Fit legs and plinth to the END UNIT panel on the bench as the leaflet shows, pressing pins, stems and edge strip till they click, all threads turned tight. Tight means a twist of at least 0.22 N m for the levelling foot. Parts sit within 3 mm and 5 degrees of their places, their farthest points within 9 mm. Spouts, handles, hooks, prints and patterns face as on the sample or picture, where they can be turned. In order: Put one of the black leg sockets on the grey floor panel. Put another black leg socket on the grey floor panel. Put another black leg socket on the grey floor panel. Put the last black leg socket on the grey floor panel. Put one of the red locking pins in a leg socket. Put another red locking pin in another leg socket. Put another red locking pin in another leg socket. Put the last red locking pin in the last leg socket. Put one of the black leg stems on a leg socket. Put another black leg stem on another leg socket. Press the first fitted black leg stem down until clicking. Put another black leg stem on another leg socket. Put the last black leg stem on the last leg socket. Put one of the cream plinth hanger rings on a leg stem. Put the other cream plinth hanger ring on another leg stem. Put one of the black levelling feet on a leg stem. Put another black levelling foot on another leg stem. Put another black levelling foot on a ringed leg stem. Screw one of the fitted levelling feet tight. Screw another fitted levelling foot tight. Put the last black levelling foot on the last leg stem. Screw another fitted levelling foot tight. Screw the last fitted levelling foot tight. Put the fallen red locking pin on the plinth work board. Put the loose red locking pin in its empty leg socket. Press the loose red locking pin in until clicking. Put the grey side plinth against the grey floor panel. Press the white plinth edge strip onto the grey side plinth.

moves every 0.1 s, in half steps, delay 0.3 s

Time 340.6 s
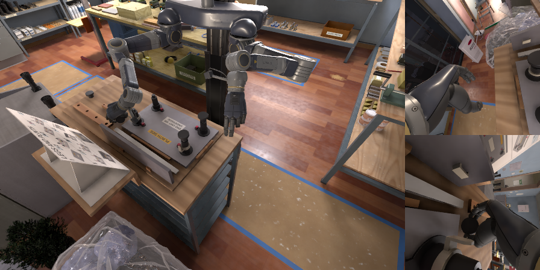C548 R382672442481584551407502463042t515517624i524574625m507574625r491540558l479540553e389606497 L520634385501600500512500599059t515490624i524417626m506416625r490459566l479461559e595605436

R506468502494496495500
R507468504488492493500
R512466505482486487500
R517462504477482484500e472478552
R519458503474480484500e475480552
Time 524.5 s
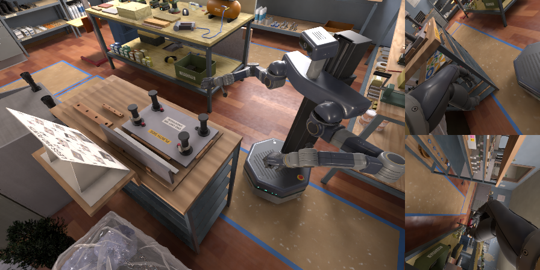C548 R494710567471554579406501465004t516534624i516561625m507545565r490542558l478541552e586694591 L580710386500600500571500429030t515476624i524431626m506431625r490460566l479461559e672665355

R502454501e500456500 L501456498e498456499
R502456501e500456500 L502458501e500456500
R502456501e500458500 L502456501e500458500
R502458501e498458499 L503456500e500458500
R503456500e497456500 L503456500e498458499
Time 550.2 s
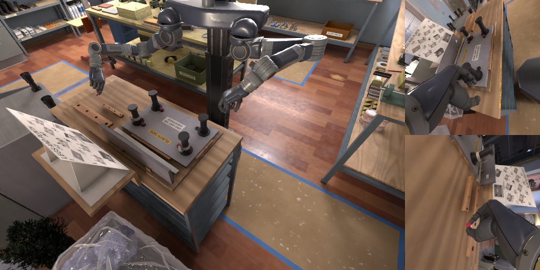C548 R340665491462589473554498416003t515534624i516558625m507545563r490543556l478542551e397642572 L525644420500600500600500497030t515476624i524431626m506431625r490460566l479461559e614596461

R540484486502526473500e501494508
R540484486502526473500
R540484486501526474500
R541484488502526476500
R541484488503526474500
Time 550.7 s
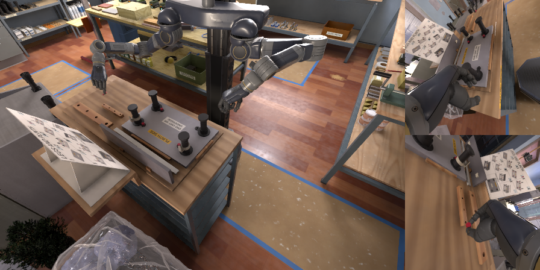C548 R352661487481597482530489405003t515534624i516558625m507545563r490543556l478542551e397642573 L525644420500600500600500497030t515476624i524431626m506431625r490460566l479461559e614596461

R541484485502526473500
R541484485502526473500
R540484486502526473500e497494503
R540484486502526473500
R540484489502526473500
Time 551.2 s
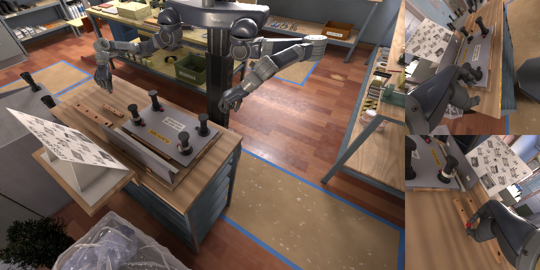C548 R363657483501599487503487401003t515534624i516558625m507545563r490543556l478542551e398642573 L525644420500600500600500497030t515476624i524431626m506431625r490460566l479461559e614596461

R541484488502526473500
R541486488503526474500
R539486488502524476500
R535486490501524477500
R528490492501518480500
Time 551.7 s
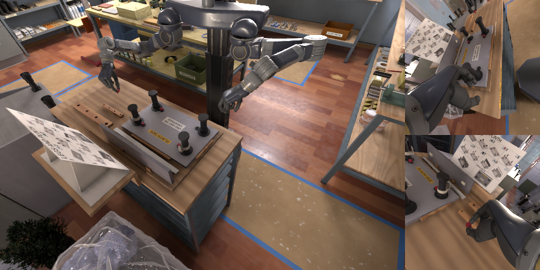C548 R375652479523596486475492403003t515534624i516558625m507545563r490543556l478542551e398642574 L525644420500600500600500497030t515476624i524431626m506431625r490460566l479461559e614596461

R521492494502512486500
R513494497501508493500e499494504
R507496501500506497500
R506498502500504497500
hold
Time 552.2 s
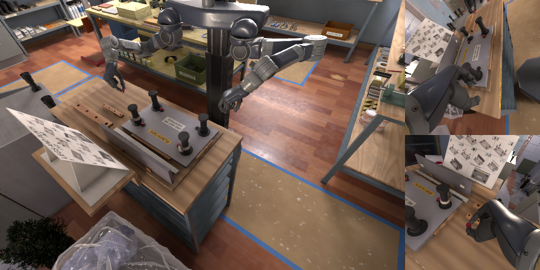C548 R383650476537591482458499409003t515534624i516558625m507545563r490543556l478542551e398642573 L525644420500600500600500497030t515476624i524431626m506431625r490460566l479461559e614596461

hold
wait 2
R511496493498500499500
R523492485
R543486473500502497500
R560482462498504496500
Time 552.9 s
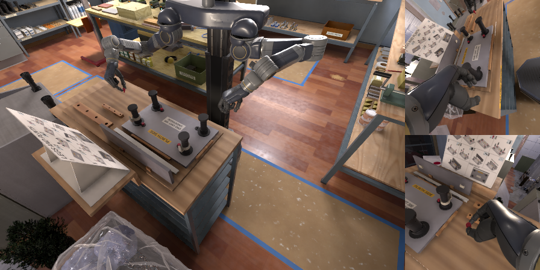C548 R384649476538591482456500410003t515534624i516558625m507545563r490543556l478542551e398642574 L525644420500600500600500497030t515476624i524431626m506431625r490460566l479461559e614596461

R572478451497504495500e476492470
R579478446495504493500e470486462
R582480446495506493500
R585484448495506493500
R586490447497506495500
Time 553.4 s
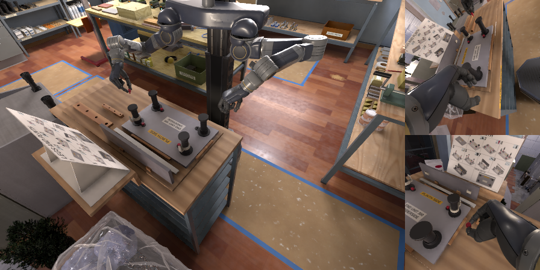C548 R397646467540589479454500411003t515534624i516558625m507545563r490543556l478542551e394641568 L525644420500600500600500497030t515476624i524431626m506431625r490460566l479461559e614596461

R586494447497504495500e473490426
R586498450495504493500e480492424
R587502452495506493500e487498416
R587506452495506493500e495502410
R587510452495506493500e503504406
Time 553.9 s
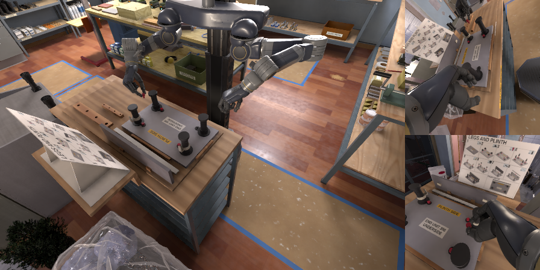C548 R420642452544586474450500413003t515534624i516558625m507545563r490543556l478542551e386638552 L525644420500600500600500497030t515476624i524431626m506431625r490460566l479461559e614596461

R582516461495504493500e512508417
R575520469497504495500
R567524475497504495500
R565530479497504495500
R564534483497504495500e530524452
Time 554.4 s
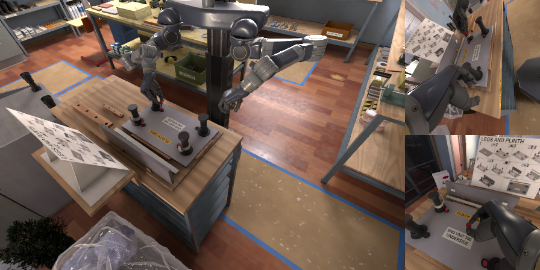C548 R444644438548582469446499416003t515534624i516558625m507545563r490543556l478542551e385639528 L525644420500600500600500497030t515476624i524431626m506431625r490460566l479461559e614596461

R564534486e532522456
R562536484497502497500e536526460
R562536484495504496500e539528462
R560534485497504495500e537526465
R553532487498502496500e536520470
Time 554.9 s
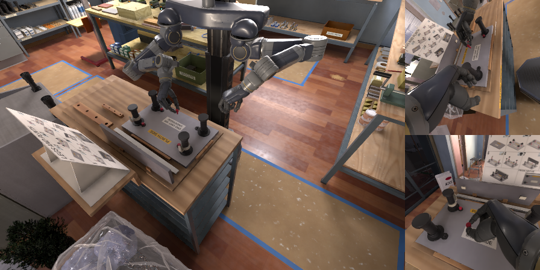C548 R463653432550579466444500417003t515534624i516558625m507545563r490543556l478542551e393645513 L525644420500600500600500497030t515476624i524431626m506431625r490460566l479461559e614596461

R541526488e529516477
R533520491e524510481
R528518492e520508483
R523516491498502499500e518506484
R518512494
